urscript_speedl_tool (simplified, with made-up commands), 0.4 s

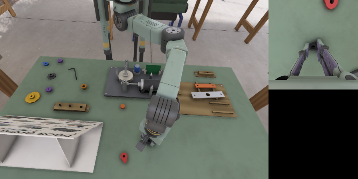R 83 551 164, 0 100 0, -77 0 64, 22. Base. Camera 1411, 3 80 60, 100 -4 0

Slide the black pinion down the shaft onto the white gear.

speedl(in_tool([-0.002, 0.003, -0.012, 0.00, 0.00, 0.01]), a=5)
rq_move(230)
set_base([0.000, 0.000, 0.000])
